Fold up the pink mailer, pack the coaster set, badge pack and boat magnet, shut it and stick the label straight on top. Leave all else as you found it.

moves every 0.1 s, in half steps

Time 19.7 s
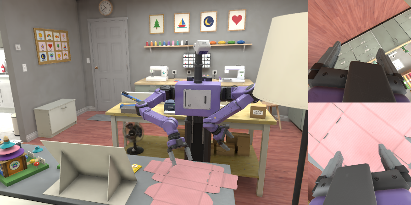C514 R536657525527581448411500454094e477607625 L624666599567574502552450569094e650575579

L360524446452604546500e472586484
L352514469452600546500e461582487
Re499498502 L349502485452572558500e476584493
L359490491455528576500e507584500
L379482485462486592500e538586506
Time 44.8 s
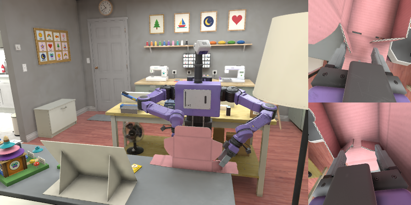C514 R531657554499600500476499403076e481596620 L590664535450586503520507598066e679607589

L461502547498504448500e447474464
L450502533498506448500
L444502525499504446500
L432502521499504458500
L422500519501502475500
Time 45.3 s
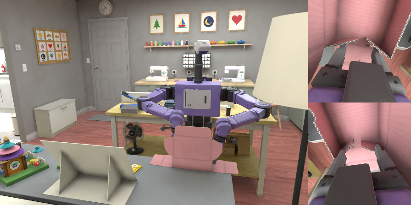C514 R531657554499600500476500403076e481596620 L580664542480598504524501597066e665601581

L420500518502502492528e429498479
L431500515503500502500e451510490
L450502510503500506500e471510494
Le485508498
R499526502
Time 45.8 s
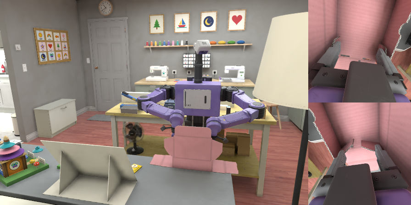C514 R531657554500600500476500403077e481596620 L570664545480598505524500597094e655601579

hold
hold
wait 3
R501526503 L538502487493498500500
L580500478485496503500
L622496474475494506500e628496543
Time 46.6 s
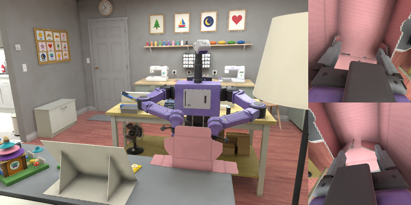C514 R531657554500600500476500403077e481596620 L573664544480598502523503597094e659601580

L637492483473488514460e651496563
L624490506482460522460e651500579
L600490526497430533460
L581490540510408543477
L575492546516396549500
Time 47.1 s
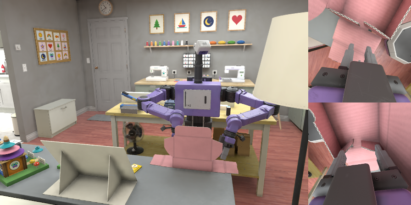C514 R531657554500600500476500403076e481596620 L596662545467593484491514599030e687600594

L572492547517392550500
L574492548518392552500
L575492546518392552500
L573494545518390552500
L560512535519390551500
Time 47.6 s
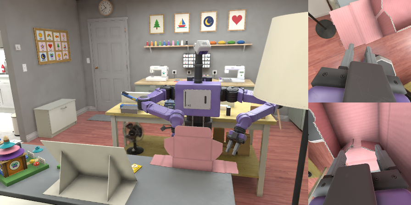C514 R531657554500600500476500403076e481596620 L612660555455582463426489566030e705595617

L543536521517396550500
L523572504513424538500
L509600489
L498616464
L490610446502496504500e465546438
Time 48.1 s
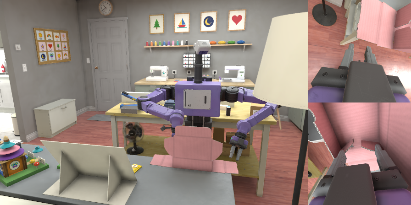C514 R531657554500600500476500403076e481596620 L617673556459575448409466523030e707597620

L488546449503512506500e479524465
R499526502 L485470463506526513500
L472408481508538521500
L452380495510542527500
L425374502509540528500
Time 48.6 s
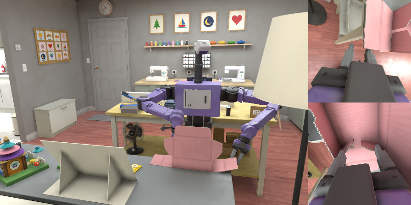C514 R531657554500600499475499403077e481596621 L614670550445573460417457535030e706597617

L402378510510534527500
L381398521505516515500
L382424523502500504500
L447468511502496504500
L531508490505502507500
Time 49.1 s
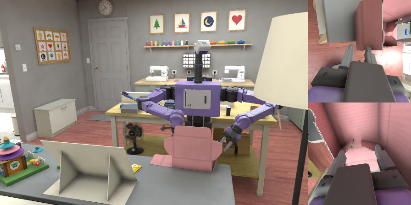C514 R531657553500600499475499403076e481596620 L594652553434569469426448542030e702596610

L596544475506510510500
L620564466504514509500
L604556445501512505500
L579538428
L548518438499504502500
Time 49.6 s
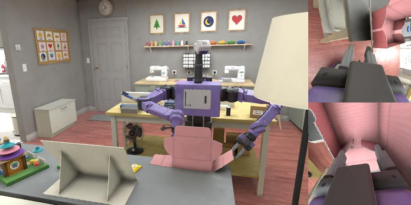C514 R531657554500600500475499403077e481596620 L613661546429566475431443545030e705595617

L523508460
hold
hold
hold
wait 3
L498504496
